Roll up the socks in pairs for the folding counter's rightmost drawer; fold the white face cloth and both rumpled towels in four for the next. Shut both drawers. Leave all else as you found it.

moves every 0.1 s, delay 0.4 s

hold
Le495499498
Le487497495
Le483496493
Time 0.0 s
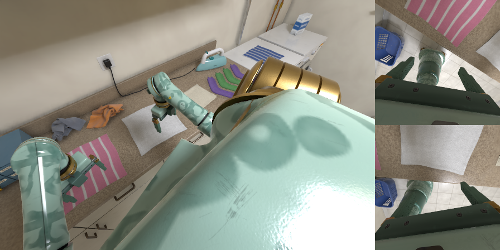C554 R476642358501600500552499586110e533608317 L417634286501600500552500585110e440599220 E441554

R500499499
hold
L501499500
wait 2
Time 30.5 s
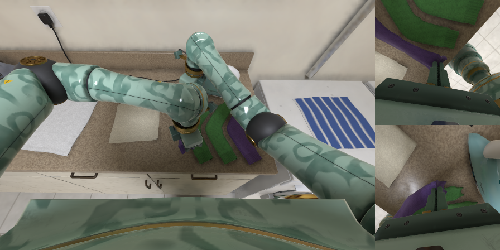C559 R503616357488599508557500582003e549581295 L500616301500600499537499407003e428553309 E500558

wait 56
B500495500
B500484500
B500471501
B500460501
B500453501
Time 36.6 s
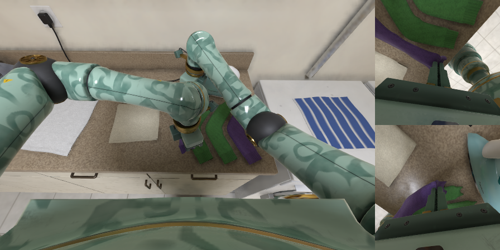C559 R503616357489599508557500582003e550581295 L500615301501600499537499407003e428553309 E500558

B500451501
B500453502
B501458502
B501468501
B500481500
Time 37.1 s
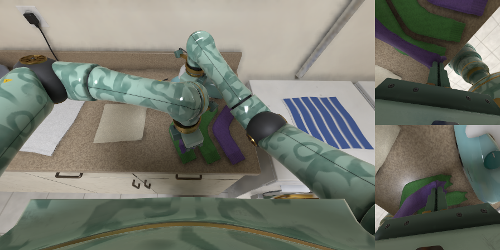C559 R503616357488599508557500582003e549581295 L500615301500600499537499407003e427553309 E500558

hold
hold
hold
hold
hold
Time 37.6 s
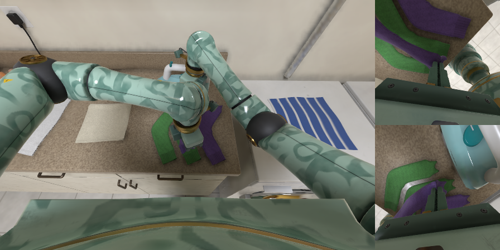C559 R503616357488599508557501582003e548581295 L499615301500600499537499407003e427553309 E500558

hold
hold
hold
hold
hold
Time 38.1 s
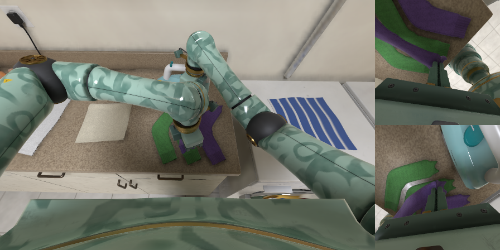C559 R503616357488599508557500582003e549581295 L500615301500600499537499407003e428553309 E500558

hold
hold
hold
hold
hold
hold
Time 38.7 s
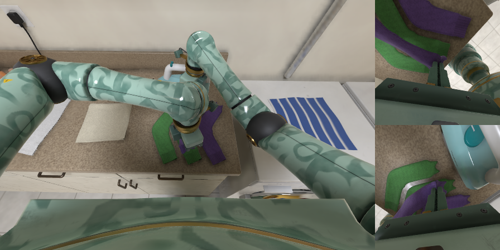C559 R503616357488599508557500582003e549581295 L500615301500600499537499407003e428553309 E500558

R504500499 L504500499
R508501499 L508501499
R514502500 L513502499
R518502500 L517502499
R521502500 L521503499
R522503500 L522503498501501500500
R523503499 L523503498
R523504499 L522503498
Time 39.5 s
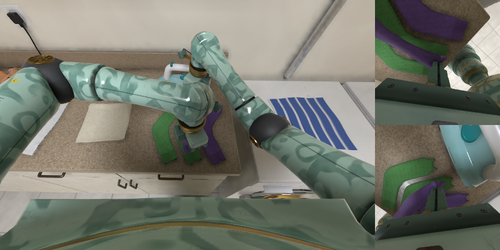C559 R508616356488599508557500582003e553583295 L504616301500600499537499407003e433553309 E500558

R521505500 L521505498
R519508500 L519508499
R517511500 L517512499
R514514500501501500500 L514514499
R512516500 L511516499
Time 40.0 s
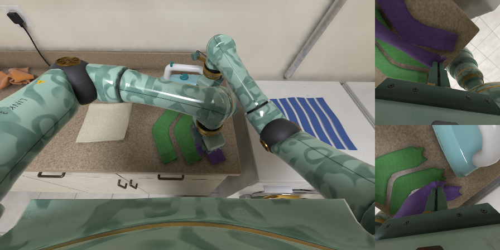C559 R519618356488599508557500582003e560586293 L516619300500600500536500407003e445555309 E500558

R509516500 L509516499e509515494
R507513500 L507513499
R505509500 L505509499
R503504500
R501501500 L501501499
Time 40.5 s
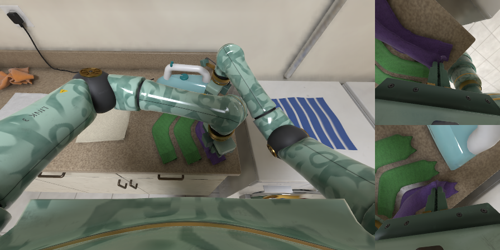C559 R527626356488599508557500582003e565589290 L523626300500600500536500407003e452560307 E500558

hold
hold
hold
hold
hold
R499499500
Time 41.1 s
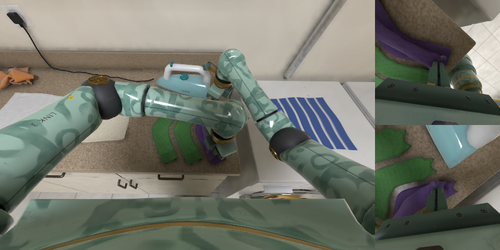C559 R528628356488599508557500582003e566590289 L524629300500600500536500407003e453562306 E500558

hold
hold
hold
hold
hold
hold
hold
hold
hold
hold
hold
R500499499
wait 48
R500501500 L500501499
R501504500 L501503499
R502507499 L502506500
R502508499 L502508500
R502509499 L502510500
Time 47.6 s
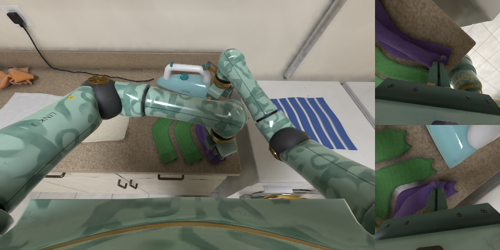C559 R528628356488599508557500582003e566590289 L524629300500600500536500407003e453563306 E500558

R503510499 L503511499
R504511499 L504510500
R504510499 L504510500
R505509499 L504509499
R505508499 L504509499
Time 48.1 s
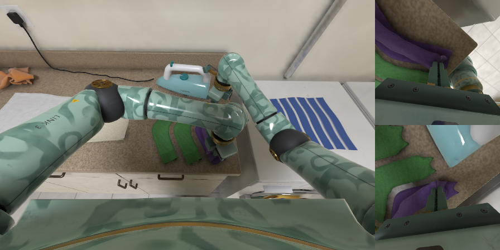C559 R529632356488599508557500582003e567591288 L525633300500600500536500407003e454565304 E500558

R503506499 L504506500
R502504499 L503504500
R501502499 L501502499
hold
hold
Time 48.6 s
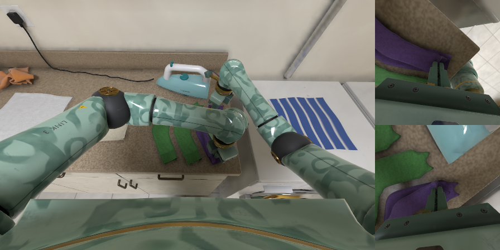C559 R531637356488599508557500582003e568592286 L528638300500600500536500407003e457568302 E500558

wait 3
L500500500
hold
R500500500
R500500500500500500510 L500500500500500500510
R500500500500500500506 L500500500500500500506
hold
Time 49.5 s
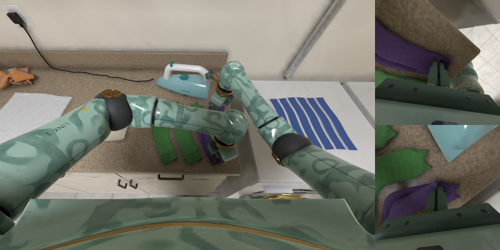C559 R531638356488599508557500582003e568592286 L528639300500600500536500407003e457569302 E500558

hold
R500500499500500500507 L500500499500500500506
hold
R500500500
R500500500
hold
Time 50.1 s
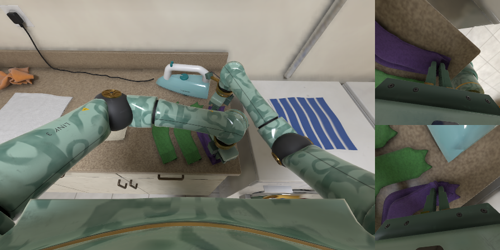C559 R532639356488599508557500582009e568592286 L528639300500600500536500407011e457569302 E500558

hold
R500501500
L500501500
hold
L500500500
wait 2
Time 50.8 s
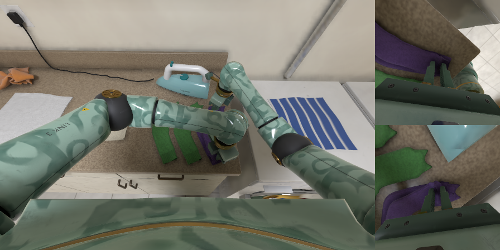C559 R532639356488599508557500582015e568592286 L528639300500600500536500407015e457569302 E500558

hold
hold
hold
hold
hold
hold
hold
hold
L500501499
hold
L500500500
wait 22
R500501500
hold
hold
R500500499 L500501500
hold
R500500500500500500505 L500500499500500500506
hold
hold
hold
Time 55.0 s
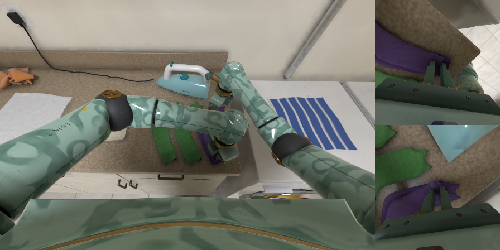C559 R532639356488599508557500582015e568592286 L528639300500600500536500407015e457569302 E500558

R499500500500500500506 L500500500500500500506
hold
R500500500500500500506 L500500500500500500506
hold
hold
L499501500
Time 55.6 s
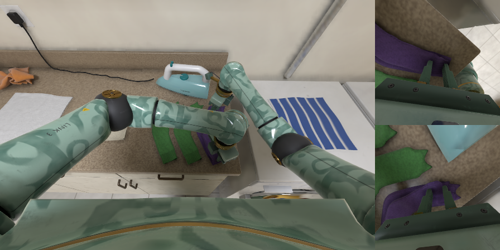C559 R531639356488599508557500582025e568592286 L528639300500600500536500407026e457569302 E500558

R500501499
L500500500
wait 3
R500497500 L500497500
R500492500 L499492500
R499486500 L499486500
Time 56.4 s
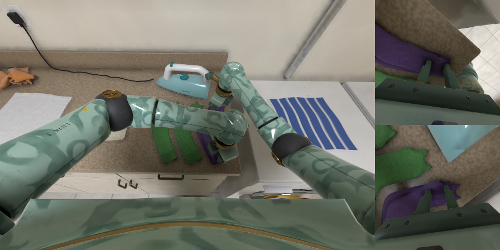C559 R531639356488599508557500582031e568592286 L528639300500600500536500407032e457569302 E500558

R497482500 L498483499
R494482500 L494482500
R489483500 L489484500
R485486500 L485486500
R482488500 L481488500
R481490500 L481489501
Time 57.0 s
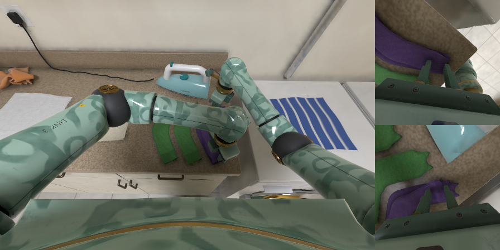C559 R531633356488599508557500582031e568591287 L527633300500600500536500407032e455565304 E500558

R482491500 L482491500
R486493500 L486493500
R491494500 L490495500
R495497499 L495497500
hold
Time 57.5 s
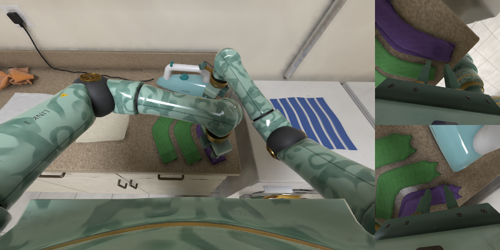C559 R523627356488599508557500582031e562588290 L519627301501600500536500407032e447560307 E500558

L500500499
hold
hold
hold
R495500500 L495500500
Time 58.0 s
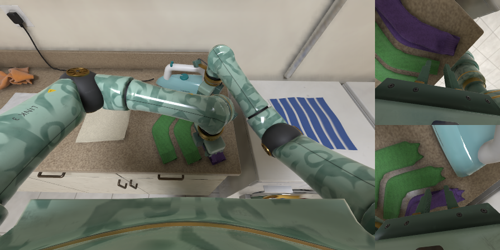C559 R519625356488599508557500582031e560588291 L515625301500600500536500407032e444559308 E500558

R489500500 L489500500
R482500500 L481501500
R476501499 L476502500
R472501499 L472502500
R470502500 L470502500
R469502500 L469502501
R469502500 L469502500e470503494
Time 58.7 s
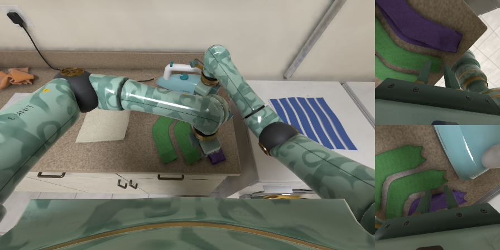C559 R514625356488599508557500582031e556586292 L510625301500600500536500407032e437559308 E500558

R470503500 L470503500
R471504499 L471505500
R474508499 L474509500
R478513499 L477514500
R483517500 L483518500
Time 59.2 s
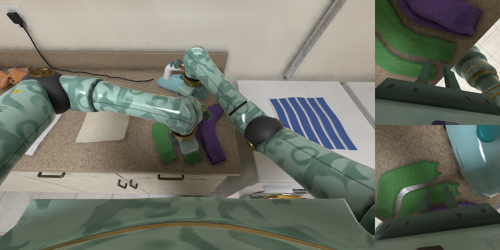C559 R498627356489599508557500582031e545582294 L494626301500600500536500407032e421560306 E500558

R489519500 L489520500
R494516500 L495517499
R498511500 L497513500
R499506500
hold
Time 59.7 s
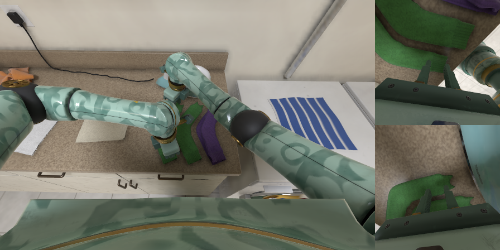C559 R486633357489599508557500582031e536577295 L483633301500600500536500407032e411564301 E500558

hold
hold
hold
L500500499
R500500499 L500501499
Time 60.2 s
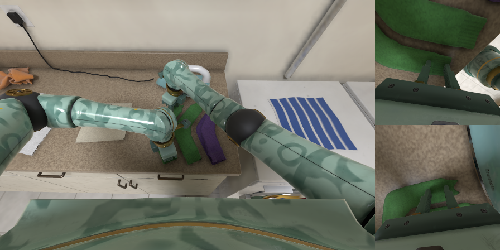C559 R485638357488599508557500582031e535576294 L481638302500600500536500407032e411566300 E500558

R500501499
R500502500 L500502500
R500502500 L500502500
R500502500 L500502500
R500503500 L500502500
R499502500500500500495 L501502499500500500494
R499502500 L500502499
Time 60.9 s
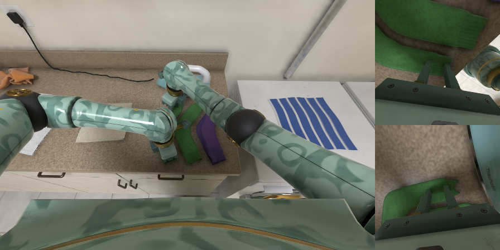C559 R485638357488599508557500582031e534576294 L481639301500600500536500407032e411566300 E500558

R500503499 L500502499
R500503499 L500502500
R500503500500500500496 L500502500500500500497
hold
R500502499
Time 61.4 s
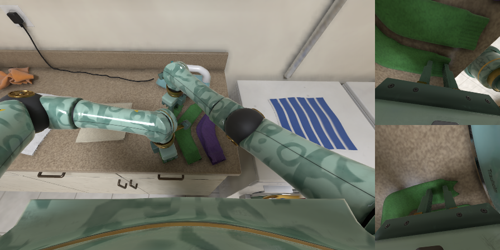C559 R485640357488599508557500582026e534576295 L481640302500600500536500407026e411567300 E500558

hold
R500503500500500500496 L500502500500500500495
hold
R500502499
L499501500
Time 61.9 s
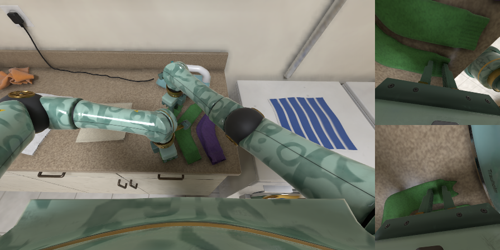C559 R485640357489599508557500582022e534576295 L482640302500600500536500407023e411567300 E500558

R500503500500500500496 L499501499500500501496
L500502499
hold
R501502499
R501502499500500500495 L500502500500500500496
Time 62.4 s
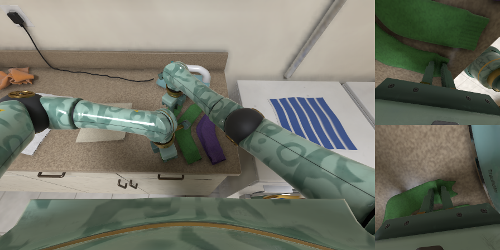C559 R485640357489599508557500582015e533576295 L481640302500600500536500407015e411567300 E500558

hold
R500503500
hold
R500502500499500500497 L499502500500500500497
hold
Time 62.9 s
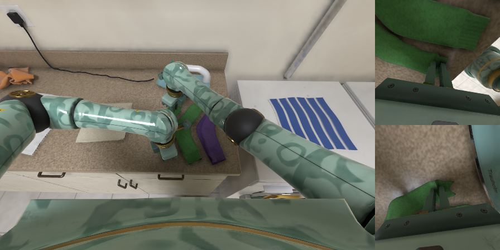C559 R485640357489599509557499582010e534576295 L482640302500600500536500407011e411567300 E500558

R500503500500501500504 L500502499500500500503
hold
R501502499500500500497 L500502499500500500497
R501502499500500500497
R501503500 L499502500500500500503
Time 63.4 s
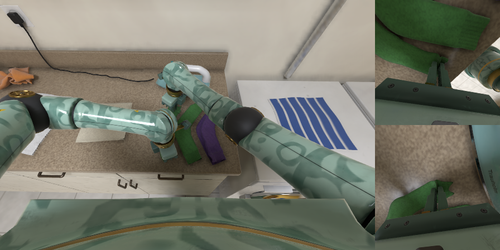C559 R485640357489599508557500582005e533575295 L482640302500600500536500407006e411567300 E500558

R501503500500500500503
R500503500500500500495 L499502500500500500495
hold
R501502499
hold
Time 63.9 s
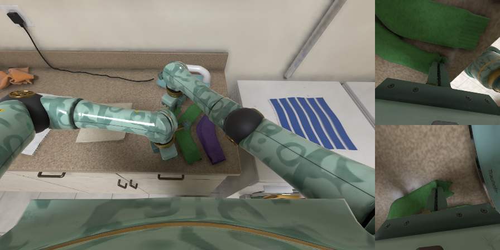C559 R485640357489599508557500582004e533576295 L482640302500600500536500407005e411567300 E500558

R500503500 L500502499
hold
hold
hold
hold
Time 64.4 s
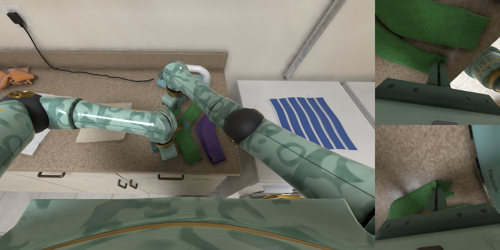C559 R485640357489599508557500582003e533576295 L482640302500600500536500407003e411567300 E500558

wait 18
R501500500 L500499499
R501496500 L500495499
R501490499 L500490500
R501485499 L500485500
R501483499 L501483500
R503483499 L503483499
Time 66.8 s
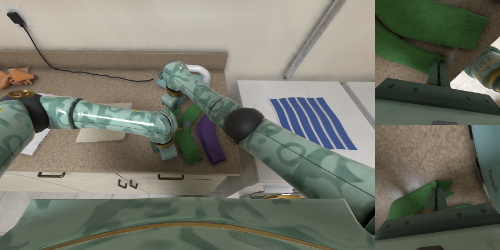C559 R485639357489599508557500582003e534576294 L482639301500600500536500407003e411566300 E500558

R506486499 L506486500
R509489499 L510489499
R513494500 L514493500
R517497500 L517496500
R519499499 L518498500
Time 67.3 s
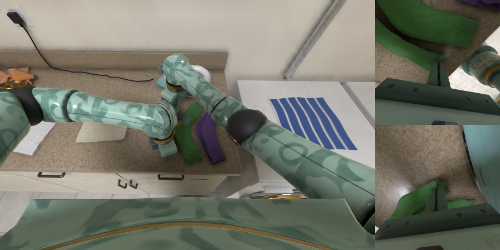C559 R486631357489599508557500582003e537578294 L483631302500600500536500407003e412561302 E500558

R519499499 L518499499
R518501498 L518501499
R517502498 L518503500
R516506498 L517506502
R515509497 L515509502
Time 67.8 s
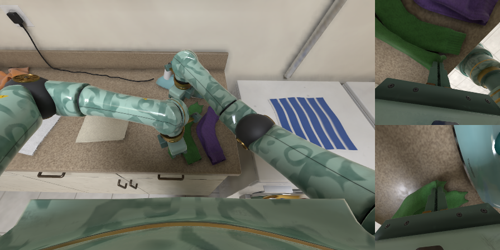C559 R495629356489599508557500582003e543582293 L491629301500600500536500407003e420561305 E500558

R513511496 L513511503
R511513495 L512512503
R509514496 L510513503
R508514497 L509513502
R506511497 L506511502
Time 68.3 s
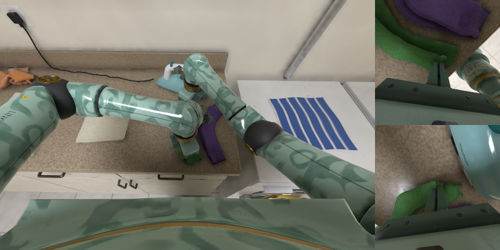C559 R503633355489599508557500582003e549586291 L499633302500600500536500407003e428563306 E500558

R504507498 L504507501
L502504500
R501502499
L500500500
hold
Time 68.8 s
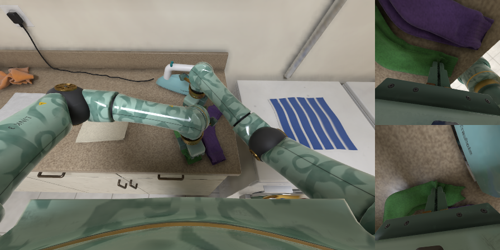C559 R506639354489599508557500582003e552589289 L503639304500600500536500407003e433567305 E500558

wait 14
R500501499
R500501499500500500510 L500500500500500500510
R501501500500500500506 L500500499500500500506
R502500501499500500506 L501500498
R502501502 L501501497500500500506
R501501502500500500506 L501501497500500500512
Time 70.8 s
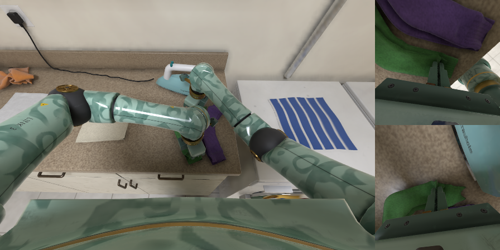C559 R506639354489599509557499582009e553590289 L504639304500600500536500407013e433568305 E500558

R502500503 L501500496
R502500503500500500506 L501500497500500500506
R502501503 L502500497
R501500502500500500506 L502500497500500500506
R502500502 L501501496
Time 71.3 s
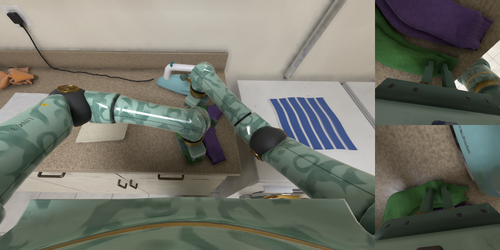C559 R507639355489599508557500582020e553589290 L504639303500600500536500407021e433568305 E500558

R502500503 L501501497
L501500498
hold
L500500499
hold
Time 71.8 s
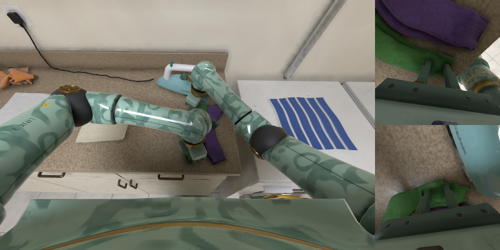C559 R508639356489599508557500582032e553588290 L505639301500600501536501407033e434568305 E500558

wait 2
R501496500 L500495500
R501491500 L500490500
R502484499 L499484500
R503479498 L498479500
R506476496 L495476501
R509475494 L492477501
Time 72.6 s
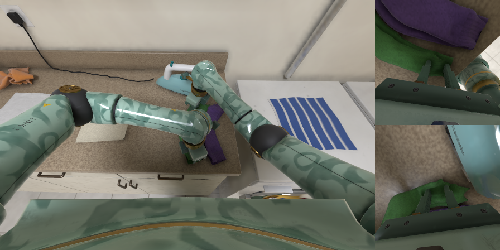C559 R509637356489599508557500582032e553588291 L505638301500600500536500407032e434567305 E500558

R512475493 L488478502
R514476492 L487479503
R513477492 L487481503
R512479493 L488483502
R510483495 L490486502
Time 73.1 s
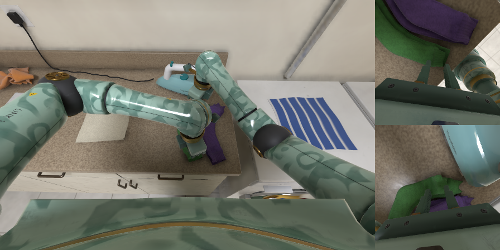C559 R511626354489599508557500582032e556588290 L502627301500600501536500407032e430559308 E500558

R507488496 L493490501
L497494501
R501498499 L499498500
hold
hold
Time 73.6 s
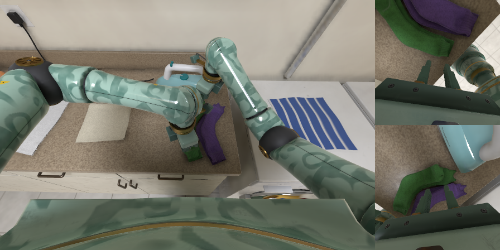C559 R517616351489599509557500582032e560589290 L496618303501600501536500407032e424552309 E500558

hold
R503499495501498501500 L502501499500501500500
R507499490501496502506e516505495 L504503499500501501503
R511500485501493504500e527505492 L507506498501502501500
R514500481502491505505e534506489 L509508497502503501504
R516499477502489506500 L510509497502503500500
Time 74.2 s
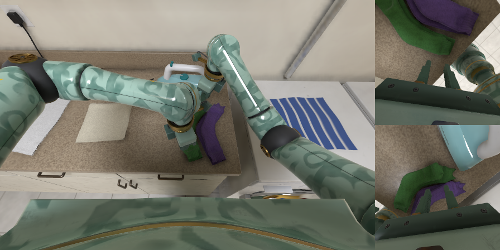C559 R518615351489599508557500582032e561589290 L496617303500600500536500407032e424552309 E500558

R517499474502488507504 L510510497502503500500
R518499474502488507500 L510510497502503500500
R518500474502488507505 L510510497502503501505
R518500473502487507500 L510510498502503501500
R517500473502487507506e520511473 L510509498502503501500
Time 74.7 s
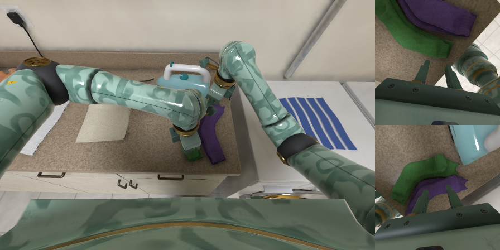C559 R524615342479597510544500590047e576593283 L500621302499600503532503405039e429555309 E500558

R516501473502488507500e517510472 L508509497502502500500
R514502472501488507507e516509471 L506509497502501500500
R513503470500487508500e515508471 L503508498502501500500
R512504470500487508506 L502508499
R511505470500487508500 L501508499502500501500
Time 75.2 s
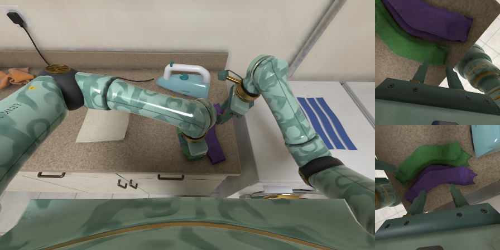C559 R533614328465593508523500597058e587599269 L505627301498600506527506404044e436559308 E500558

R510506470500487508506 L501507499502500501500
R510505470500488508500 L500507498502500500500
R509504473500489507503e507503474 L500507498502500500500
R507503479499491506500e504503481 L500505499e500507497
R505503486499494504500 L500503499
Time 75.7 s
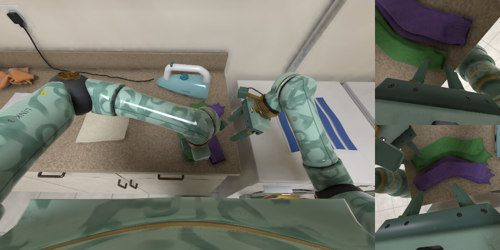C559 R540616313452588500500500600077e595602254 L506631300497600509526510404044e438561307 E500558

R503502493
R501500497500499500500
hold
hold
hold
